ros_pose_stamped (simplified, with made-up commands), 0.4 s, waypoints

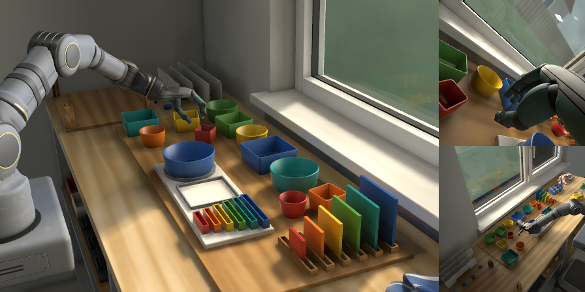R 573 342 113, 40 -11 -91, 81 -42 41, 24, tips 13 21 104, 17 58 105, 4 58 105. Base. Camera 114 -1044 651, 33 86 -39, 93 -37 -4
pose: {position: {x: 0.5735, y: 0.3418, z: 0.1130}, orientation: {x: 0.829, y: 0.517, z: 0.141, w: 0.157}}
gripper: {position: 0.0237}
thumb: {thumb_x: 0.0128, thumb_y: 0.0213, thumb_z: 0.1045}
index: {index_x: 0.0173, index_y: 0.0577, index_z: 0.1054}
middle: {middle_x: 0.0036, middle_y: 0.0575, middle_z: 0.1050}
base: {forward: 0.0000, left: 0.0000, turn_left: 0.000}

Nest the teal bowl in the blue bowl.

pose: {position: {x: 0.5723, y: 0.3415, z: 0.1139}, orientation: {x: 0.829, y: 0.517, z: 0.143, w: 0.157}}
gripper: {position: 0.0242}
thumb: {thumb_x: 0.0129, thumb_y: 0.0214, thumb_z: 0.1045}
index: {index_x: 0.0174, index_y: 0.0578, index_z: 0.1054}
middle: {middle_x: 0.0037, middle_y: 0.0571, middle_z: 0.1050}
base: {forward: -0.0082, left: -0.0032, turn_left: -0.005}
